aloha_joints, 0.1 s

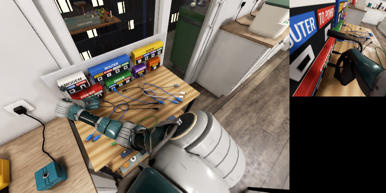R joints 32 0 -19 72 -34 -104 126, 619 -196 52, 41 -13 -90, -33 -94 -1, 0, tips 17 37 107, 20 53 109, 7 45 64, -10 42 57, -22 41 52. Torso joints 757. Base. Head -52 52. Camera 102 -62 672, 38 -49 -79, -78 -62 0
[0.557, 0.004, -0.329, 1.249, -0.601, -1.808, 2.201, 0.00, 0.017, 0.037, 0.107, 0.020, 0.053, 0.109, 0.007, 0.045, 0.064, -0.010, 0.042, 0.057, -0.022, 0.041, 0.052, 0.757, 0.000, 0.000, 0.000, -0.901, 0.900]

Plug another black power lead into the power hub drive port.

[0.553, 0.004, -0.331, 1.257, -0.603, -1.811, 2.201, 0.11, 0.017, 0.028, 0.108, 0.017, 0.066, 0.108, 0.007, 0.044, 0.072, -0.010, 0.040, 0.064, -0.021, 0.040, 0.057, 0.757, 0.000, 0.000, 0.000, -0.900, 0.900]
